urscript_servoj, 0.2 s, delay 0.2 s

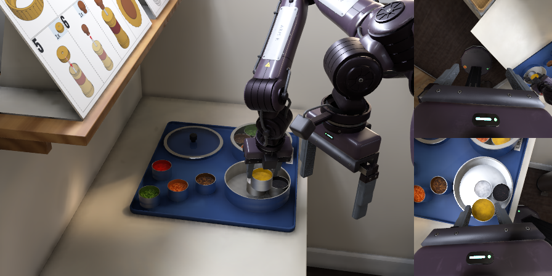R joints 12 106 -55 130 -64 -25 56, 190 -471 111, -14 -32 -94, -91 42 0, 55. L joints 156 -3 -123 105 -32 54 -152, 369 -72 397, 0 0 -100, 0 -100 0, 110. Torso joints 758. Base. Camera 880 387 908, -44 -72 -54, -86 52 1
servoj([0.2127, 1.8426, -0.9671, 2.2688, -1.1084, -0.4413, 0.9729]) # right
rq_move(128) # right
servoj([2.7200, -0.0570, -2.1448, 1.8375, -0.5647, 0.9414, -2.6522]) # left
rq_move(0) # left
set_torso([0.758])
set_base([0.000, 0.000, 0.0000])

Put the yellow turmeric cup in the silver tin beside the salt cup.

servoj([0.1997, 1.8391, -0.9944, 2.2730, -1.0878, -0.4470, 1.0362]) # right
rq_move(151) # right
set_base([0.000, 0.000, 0.0003])
